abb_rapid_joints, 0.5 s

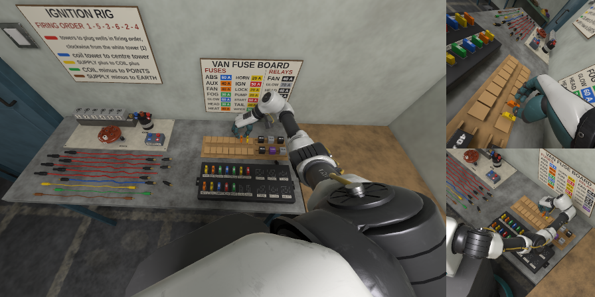R joints 30 32 45 -115 80 88, 505 -343 61, 0 0 -100, 46 89 0, 16, tips 15 31 125, 24 62 126, 7 62 125, -10 41 66, -22 39 60. Torso joints 448. Base. Head -25 55. Camera 57 -36 720, 52 -24 -82, -42 -91 0
MoveAbsJ [30.5,32.1,45.2,-114.9,80.0,88.4], vmax, fine, tool0;
g_MoveTo 15.7;
Set_thumb [15.0,31.4,124.5];
Set_index [23.8,61.8,125.7];
Set_middle [6.6,62.3,125.5];
Set_ring [-10.1,40.6,65.7];
Set_little [-21.8,39.3,59.5];
Set_torso [448.3];
Set_base [0.0,0.0,0.0];
Set_head [-25.0,55.1];

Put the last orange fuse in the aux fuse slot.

MoveAbsJ [30.0,32.3,45.8,-114.7,80.0,88.6], vmax, fine, tool0;
g_MoveTo 16.0;
Set_thumb [15.1,31.3,124.6];
Set_index [23.9,62.5,125.7];
Set_middle [6.6,62.7,125.5];
Set_little [-21.5,39.3,59.6];
